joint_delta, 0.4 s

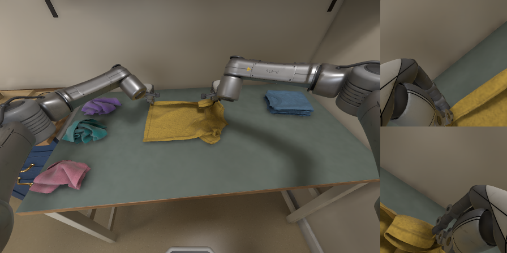R joints 80 47 -80 89 -142 59 -102, 767 -118 877, 29 0 -96, 96 0 29, 0, tips 20 57 130, 28 65 137, 5 49 130, -11 53 131. L joints 65 45 -61 68 -136 48 -133, 826 205 820, 20 0 -98, -98 1 -20, 0, tips 18 -48 131, 18 -63 135, 5 -59 134, -11 -56 131. Torso joints 646. Base. Head 0 46. Camera 138 1 1346, 69 0 -72, 0 -100 0

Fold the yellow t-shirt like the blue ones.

R474510493570447535557500t502524485i493472488m500499499 L497505496514508515501500t503471484i504523490m500508496r500500500 B500500500
